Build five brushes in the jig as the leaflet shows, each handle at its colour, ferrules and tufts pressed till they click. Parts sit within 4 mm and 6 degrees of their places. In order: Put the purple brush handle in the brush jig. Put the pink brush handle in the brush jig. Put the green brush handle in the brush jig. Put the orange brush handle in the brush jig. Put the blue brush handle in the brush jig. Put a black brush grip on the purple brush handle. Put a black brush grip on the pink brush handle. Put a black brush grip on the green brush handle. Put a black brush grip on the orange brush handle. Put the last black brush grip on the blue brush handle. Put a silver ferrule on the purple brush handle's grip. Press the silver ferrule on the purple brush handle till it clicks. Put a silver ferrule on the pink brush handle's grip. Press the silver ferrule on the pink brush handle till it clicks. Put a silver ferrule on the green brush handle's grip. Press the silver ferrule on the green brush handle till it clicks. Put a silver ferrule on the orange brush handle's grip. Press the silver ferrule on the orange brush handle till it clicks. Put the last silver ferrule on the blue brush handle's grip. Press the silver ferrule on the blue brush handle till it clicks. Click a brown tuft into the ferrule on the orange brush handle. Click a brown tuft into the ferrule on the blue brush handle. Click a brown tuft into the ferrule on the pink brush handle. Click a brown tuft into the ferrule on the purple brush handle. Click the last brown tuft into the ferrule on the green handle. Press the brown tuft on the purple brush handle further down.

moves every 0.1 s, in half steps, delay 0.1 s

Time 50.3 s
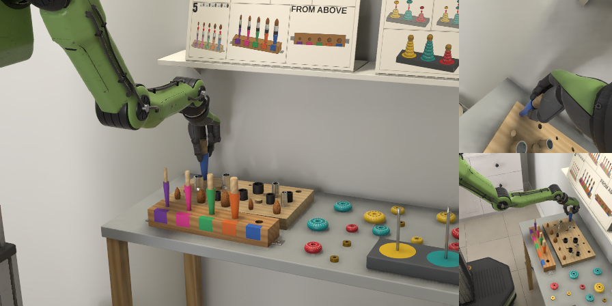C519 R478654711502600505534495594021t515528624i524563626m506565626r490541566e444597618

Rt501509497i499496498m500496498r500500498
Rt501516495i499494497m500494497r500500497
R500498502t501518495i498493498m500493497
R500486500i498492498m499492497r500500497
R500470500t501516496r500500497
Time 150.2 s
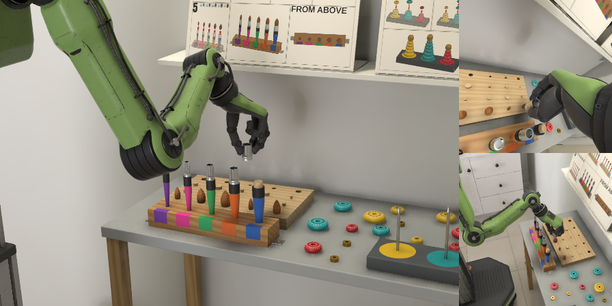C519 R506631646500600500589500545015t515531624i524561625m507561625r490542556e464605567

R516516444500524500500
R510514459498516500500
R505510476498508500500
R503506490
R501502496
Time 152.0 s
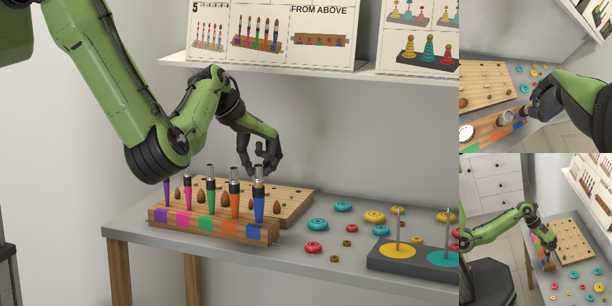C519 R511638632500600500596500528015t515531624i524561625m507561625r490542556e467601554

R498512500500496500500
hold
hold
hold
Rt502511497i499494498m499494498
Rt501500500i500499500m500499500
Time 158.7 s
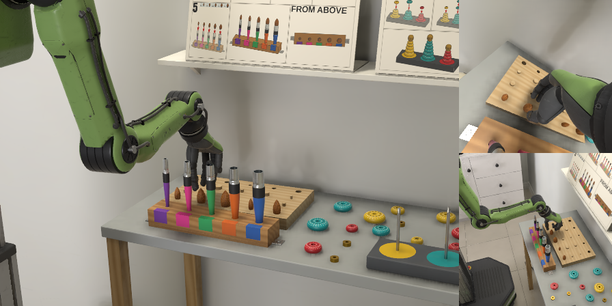C519 R478660672493599488551514585029t515524624i523569625m506569626r490540566e441610589

R498530500t500506500i500496500m500494500
R500522500m500494500
R500514500t500505500i500496500m500494500
R500506500t500504500i500496500m500494500
Rt500504500i500496500m500494500
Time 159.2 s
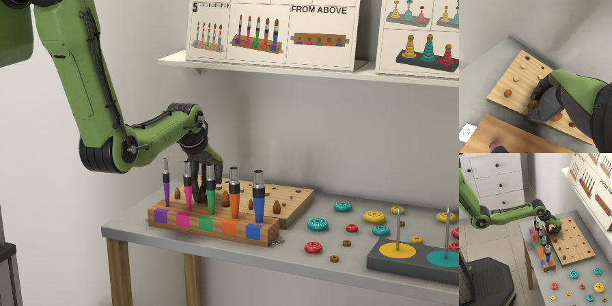C519 R478667672493599488550514585017t515531625i523564625m506562626r490540566e440610590

Rt500499500i500496500m500500499
Ri500496500
Ri500497500
Rt500512497i500497499m500493498r500500499
Rt501519495i499495498m500490497r500500497
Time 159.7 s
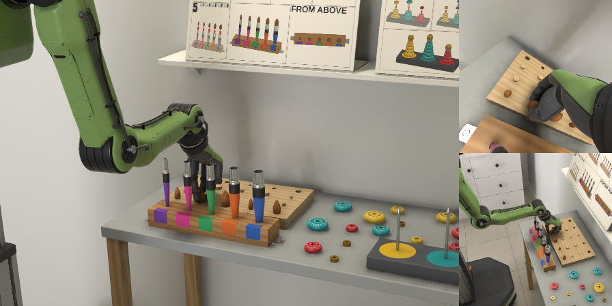C519 R478667672493599488550514585016t515529625i524560626m506561625r490540566e440610590

R500494498t501514496i499497498m500493498
R500480500t501514496i499495498m499492497r500500497
R506458497500504500500t501515495i499493497m499490496r500500497
R517436490500510500500t501516495i499492498
R531422480500520500500i498492497r500500497
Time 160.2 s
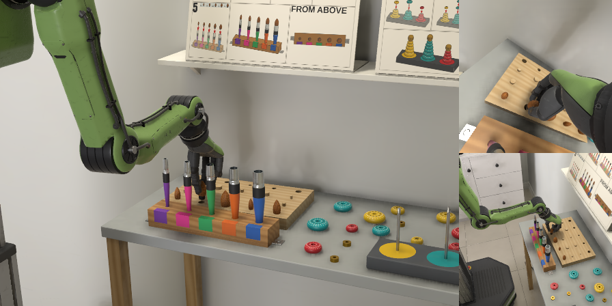C519 R479660671493599488552514584012t515533624i524560625m506559626r490540561e441610589

R543418467500528500500t502519493i498491497m500489495r500501497
R546422458500532500500t502521492i498490496m499488494
R543432451498534500500t502523492m499487494r500501498
R538444447498536502500t502522492r500501498
R532454444500536500500
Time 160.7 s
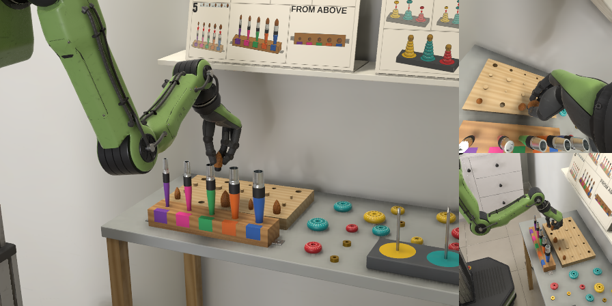C519 R490640661490599491574514566011t516533624i524560625m505559626r490542558e450609583

R528460443500536500500r500501499
R526466441498536500500
R520474442498536500500
R515482448500534500500
R510490455498528500500
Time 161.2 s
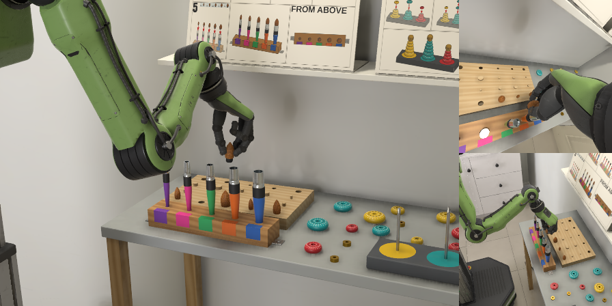C519 R496630645487599496592514537011t516533624i524560625m505559626r490543556e459607573

R507494467498520500500t501519493i498491497m500488494r500501499
R503498478498512500500t501515495i499493498m500490495
R502502488500508500500
hold
R500500498
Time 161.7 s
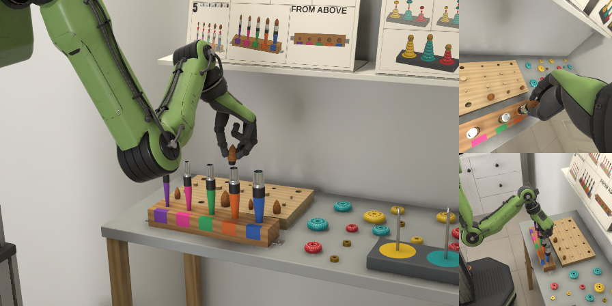C519 R497630639486599497596514523011t516533624i524560625m506559625r490544555e462605567

R500500498498500500500
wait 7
R500500502
hold
hold
hold
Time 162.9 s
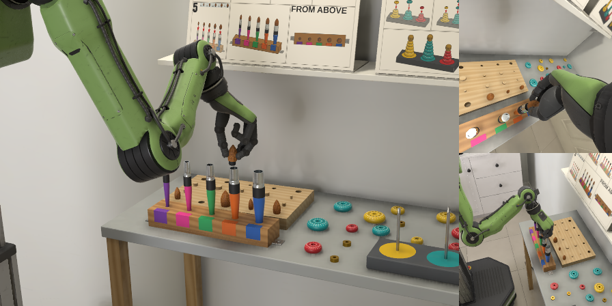C519 R498630638486599497596514523011t516533624i524560625m506559625r490544555e462605567

R500500500500498498500
R502502500
R502502500500498498500
R500502500500496498500
hold
R500500500500498498500
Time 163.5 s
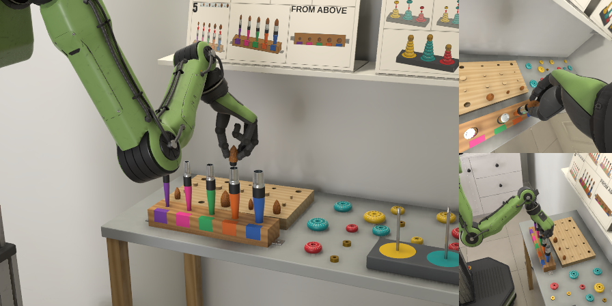C519 R498630638488599497596513526011t516533624i524560625m506559625r490544555e462605566

R500500500500496498500
R498502500500496498500
hold
R500500502500498498500
R500500502500496498500
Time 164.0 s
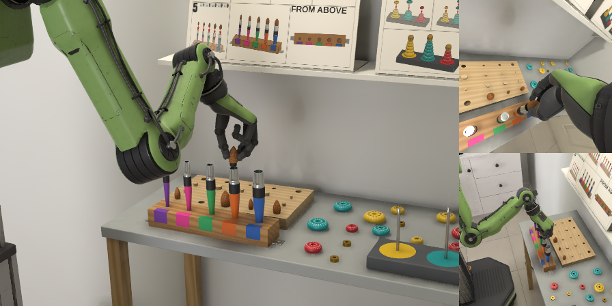C519 R498630638489599497595512528011t516533624i524560625m506559625r490544555e462605565

R500502500500496498500i498492497m500489494
R500502500500496498500
hold
R498500500500498498500
R498502500500496498500
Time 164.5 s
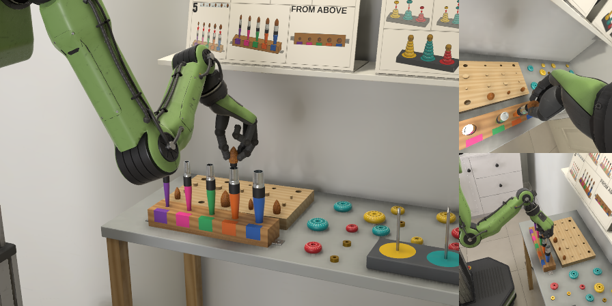C519 R498631638490599497594510532012t516532624i524560625m506559625r490544555e461605564

R500504500500496498500
R500508500
R500510502500498500500
R498512502500496500500
hold
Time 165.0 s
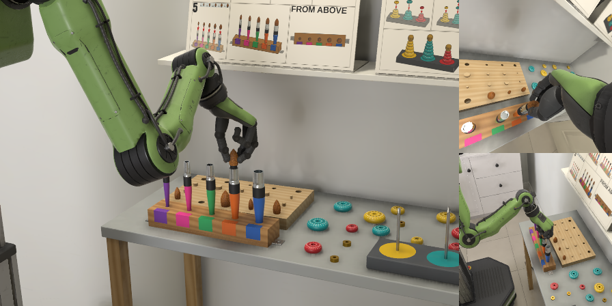C519 R498632638491600497593509534012t516532624i524560625m506559625r490544555e461606563

R500502500
hold
R500500500
R500502500
R498508500500498500500
R498514500
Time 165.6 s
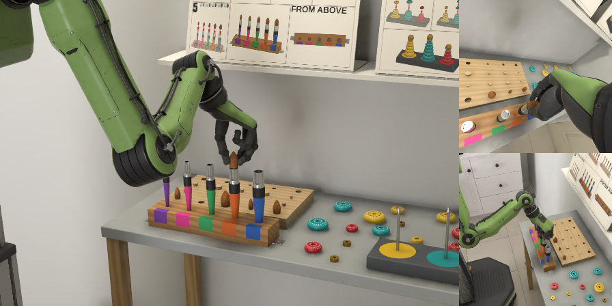C519 R498634639491600497593509536012t516532624i524560625m506559625r490544555e460606563

R498516500500496500500
R498520500500496500500t500518494m500489495
R500520498t501521493i498492497m500488494
Rt501523492i498491497m499487494
R503510496
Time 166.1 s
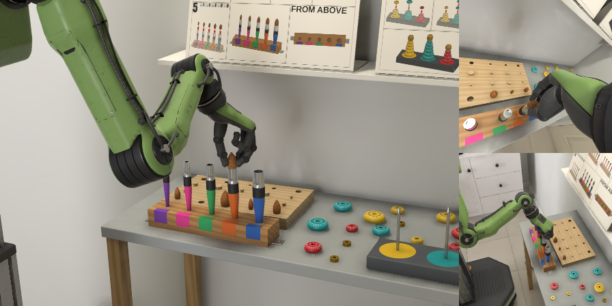C519 R497635639492600498592508539012t516532624i523559624m506558624r490544555e460606562

R500504498t500523492
R500502498
hold
R500504498
hold
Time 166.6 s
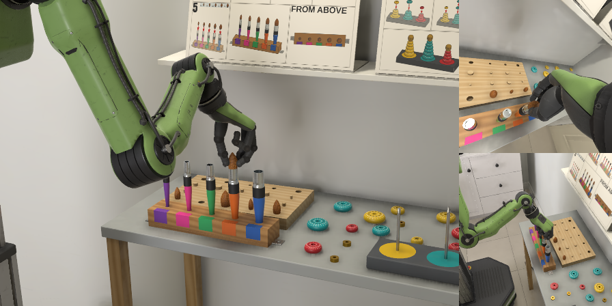C519 R498634639492600497592509538011t515532624i523559625m505558625r490544555e460606562

Rt501517495i499493498m501490495
Rt500506498i500498499m500496498
R500502500t500499500i500501500m500501500
Rt500498500i500502500m499502500
Rt500497500i500503500m499504500
Rt500496500i500504500m500504500
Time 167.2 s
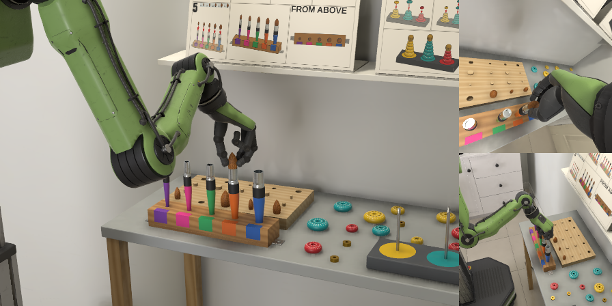C519 R498634639492600497592509538015t515530625i523561625m505559625r490544555e460606562

R500498500t500495500i500507501m501508501r500498504
R500484498500504500500t500497500i500505501r500499505
R500472500500508500500r500499505
R497464508500504500500r500499506
R493464519498496500500t500498500i500503500m501503500
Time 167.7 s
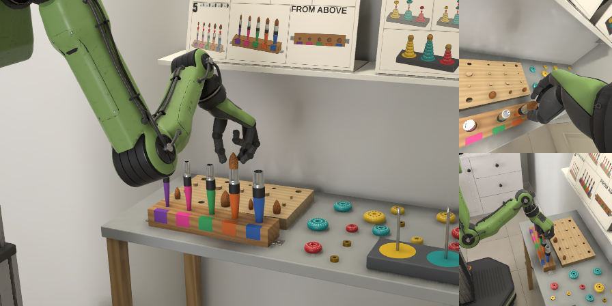C519 R498632639491600497593509535027t515525624i523567626m506568626r490542560e461606563

R489476533498482500500r500499504
R486492543498472498500r500499503
R486510546496466497500
R488524547496464497500
R488536545497464495500
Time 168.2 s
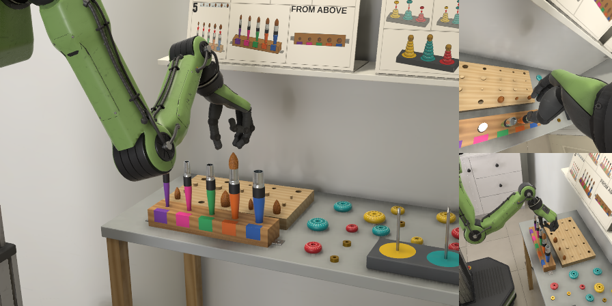C519 R495627646493600494587509549032t515524624i523570626m506571626r490540566e459607573

R488544543495464495500
R490552541495464493500
R493560539495464491500
R493572537497466492500
R495578536497470494500
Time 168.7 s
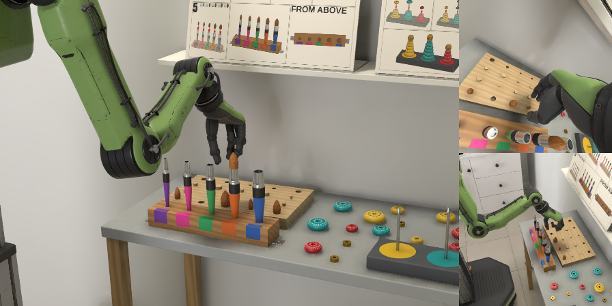C519 R493640659502599487563509577032t515524624i523570626m506571626r490540566e452609580

R496568528499478496500
R498550518501486496500
R499530508
R499514504
R500506502500500500500
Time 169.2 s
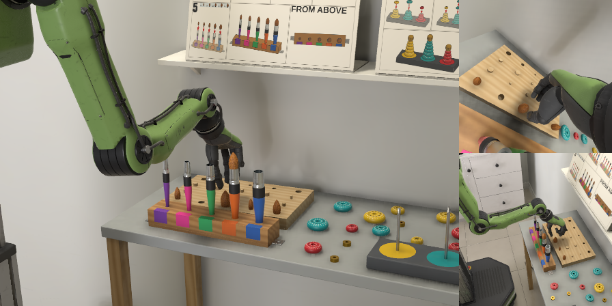C519 R492656665509599486548508587032t515524624i523570626m506571626r490540566e448609583

hold
R498502500
hold
hold
hold
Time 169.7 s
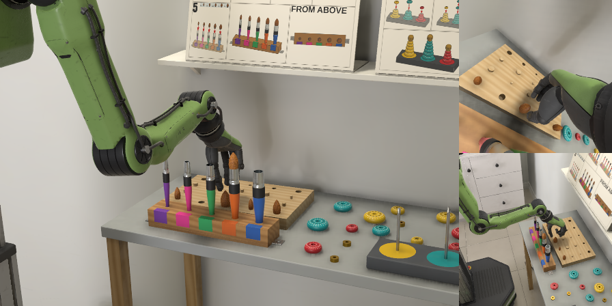C519 R492657665508599486548508588032t515524624i523570626m506571626r490540566e448610584

R498508500
R498520500500498500500
R498532498
R498536498500498500500t500505500i500495500m500495500
R498532500500498500500t500506500i500494500m500494500
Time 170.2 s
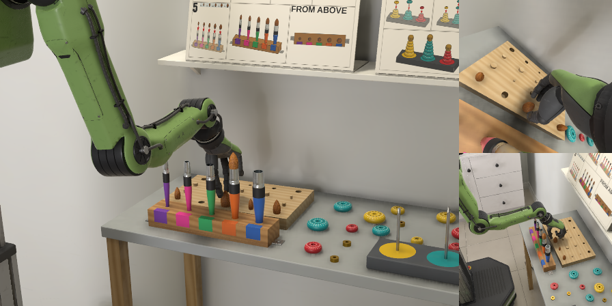C519 R492662665508599486547508588032t515524624i523570626m506571626r490540566e447610583

R500526500
R500516500t500505500i500494500m500494500
R500506500t500504500i500494500m500494500
Rt500499500i500494500m500497500
Rt501505498i500497498m500498498r500500499
